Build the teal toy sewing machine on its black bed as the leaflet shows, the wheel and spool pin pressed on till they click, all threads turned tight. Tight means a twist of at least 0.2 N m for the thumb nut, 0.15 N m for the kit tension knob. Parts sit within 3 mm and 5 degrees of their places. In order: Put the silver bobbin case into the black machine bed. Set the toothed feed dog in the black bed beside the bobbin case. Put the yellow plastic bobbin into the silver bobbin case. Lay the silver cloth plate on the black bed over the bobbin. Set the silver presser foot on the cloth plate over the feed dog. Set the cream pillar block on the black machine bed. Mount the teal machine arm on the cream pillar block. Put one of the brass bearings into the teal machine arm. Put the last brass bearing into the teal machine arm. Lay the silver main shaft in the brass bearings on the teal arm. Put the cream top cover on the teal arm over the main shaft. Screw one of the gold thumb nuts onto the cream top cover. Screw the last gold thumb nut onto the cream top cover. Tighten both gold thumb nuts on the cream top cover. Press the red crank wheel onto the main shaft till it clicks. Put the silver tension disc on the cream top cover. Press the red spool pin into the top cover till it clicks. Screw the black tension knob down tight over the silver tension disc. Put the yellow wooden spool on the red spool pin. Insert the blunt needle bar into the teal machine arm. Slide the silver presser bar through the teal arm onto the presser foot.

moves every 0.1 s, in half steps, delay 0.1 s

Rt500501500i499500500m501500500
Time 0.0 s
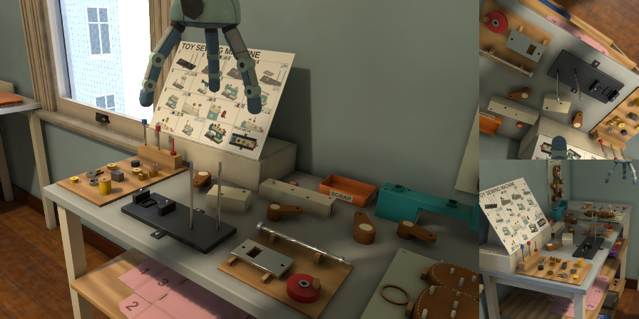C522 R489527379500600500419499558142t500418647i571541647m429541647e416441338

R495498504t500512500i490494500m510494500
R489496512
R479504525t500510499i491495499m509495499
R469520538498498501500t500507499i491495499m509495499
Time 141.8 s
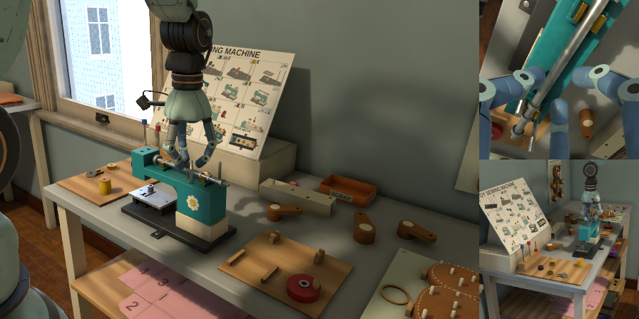C522 R477571426500600499559500580029t500477647i519511647m481511647e449448369

hold
hold
R514492507t500489500i510506500m490506500
R531486516t500477500i520512500m479512500
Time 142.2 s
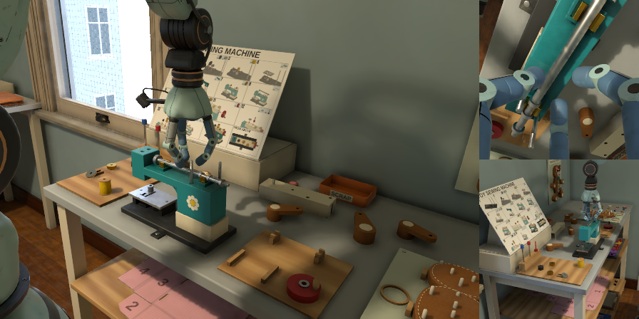C522 R479569427500600499559500581040t500471647i524514647m476514647e449448370

R557490528t500474500i523514500m476514500
R577496540500498500500
R589500548i509505499
R589502548m497502500
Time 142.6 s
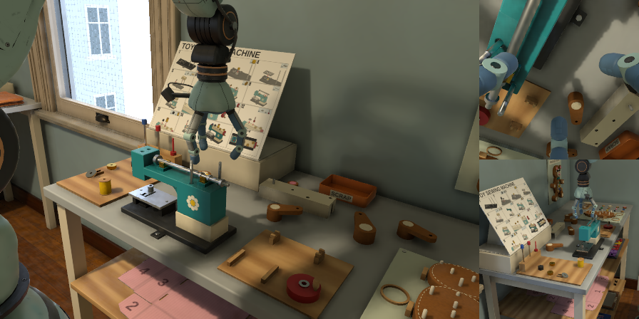C522 R496569436500600499559501581085t500450647i543525647m456526647e456454376

R591502546500498497500
R591500546
R591500546502498499500
R591500546
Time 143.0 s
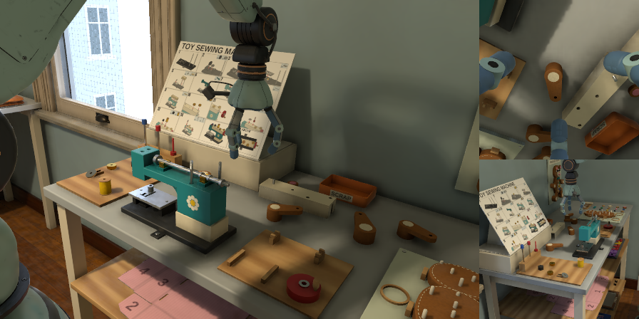C522 R513569445500600499557501582087t500449647i544526646m455526647e467464384

R591500546502498499500
R588502546502498499500
R588510546502498499500
R584524544503496500500
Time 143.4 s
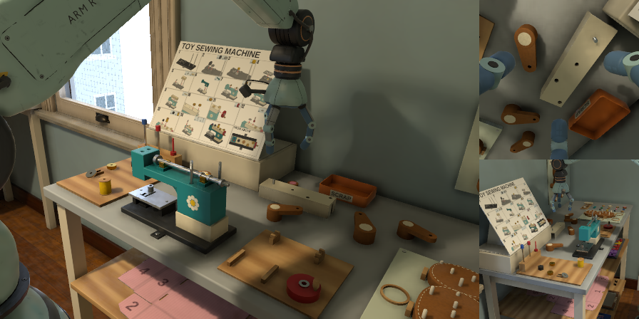C522 R532569455500600499556501583087t500449647i544526646m455526647e479480392

R565552534503496500500
R542578522502496499500
R520592512
R505588503
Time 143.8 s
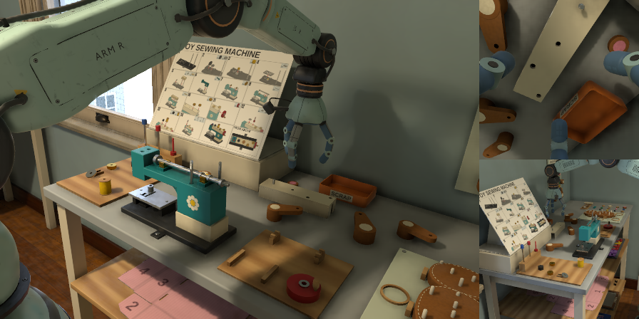C522 R542584460499600500554501584087t500449647i544526646m455526647e486499398

R500574500
R498550501
R500524500
R500508500
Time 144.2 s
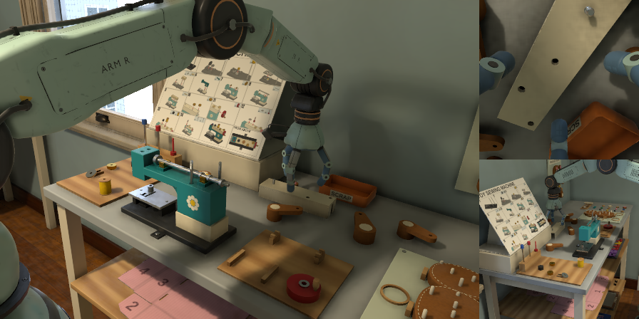C522 R542596460499600500554500584087t500449647i544526646m455526647e488504399

hold
hold
R500516500
R501532502
R501536502
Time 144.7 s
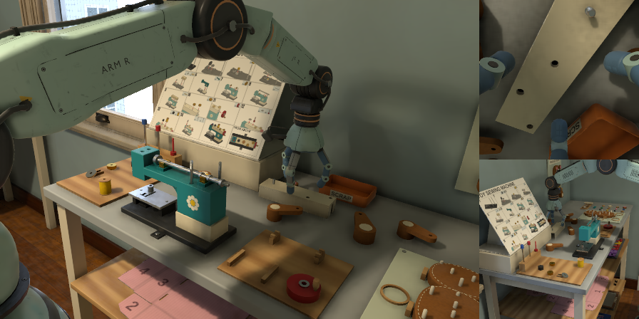C522 R542599460499600500554500584087t500449647i544526646m455526647e488506399

R500528500
R500516500
hold
hold
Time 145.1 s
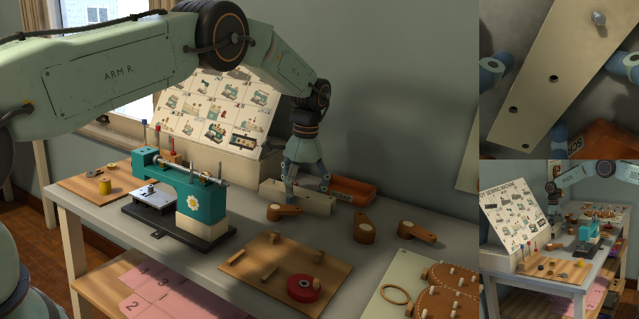C522 R542604460500600500554500584087t500449647i544526646m455526647e488509400

hold
Rt500512500i490494500m510494500
hold
Rt500511500i490494500m510494500
Rt500502499i497498499m502498499
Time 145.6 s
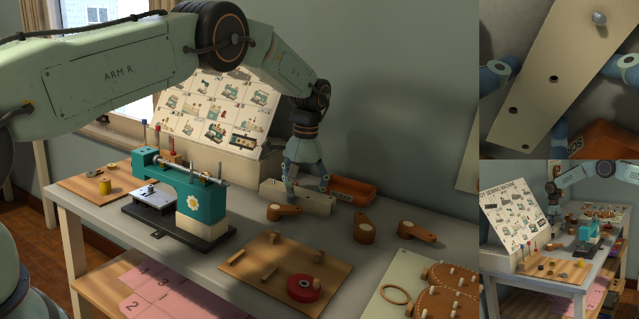C522 R542604460500600500554500584071t500457647i537522647m463522647e488509400

Rt500508497i491493497m509493497
Rt500515496i484488495m516489495
Rt500517496m516489495
Rt500522494i485487495m515487495
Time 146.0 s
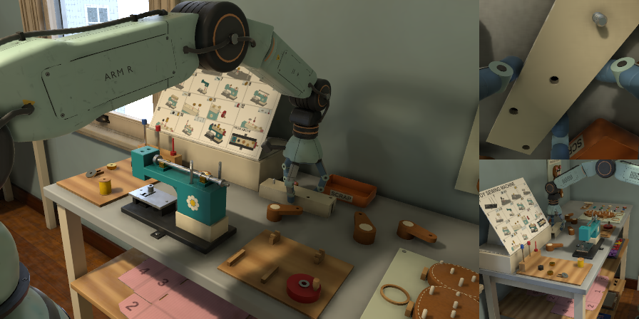C522 R542604460500600500554500584061t500457646i530520645m470521645e488509400

Rt500523494i490487496m510486496
Rt500521495i491486497m507486497
Ri493485497m506485497
hold
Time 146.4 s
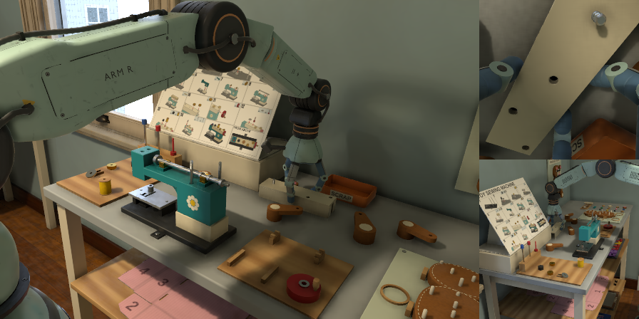C522 R542604460500600500554500584057t500457646i527520645m473520645e488509400

Ri494484496m506484496
hold
R500496500i495484496m505485496
R500488500
R499480498i496484496m504484496
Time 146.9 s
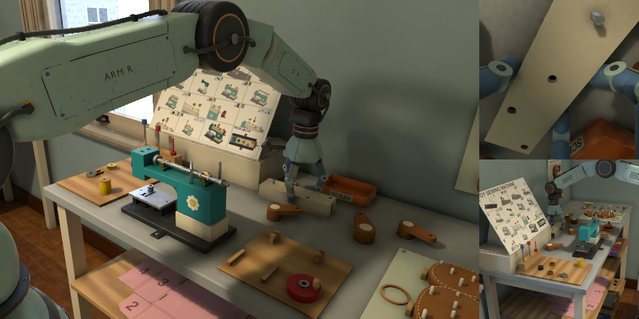C522 R542603460500600500554500584057t500456647i527518645m473518645e488508400

R499474498
R500478500i497484497m503484497
R500488500i487490495m513490495
hold
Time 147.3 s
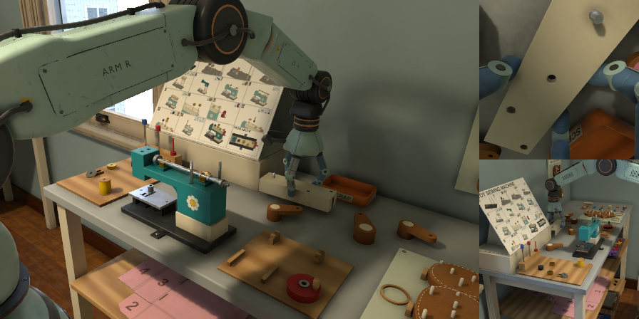C522 R542599460500600500554500584057t500456647i527518645m473518645e488505399

hold
hold
R500478500t500520495i493487496m507487496
R500452500i495488496m506488496
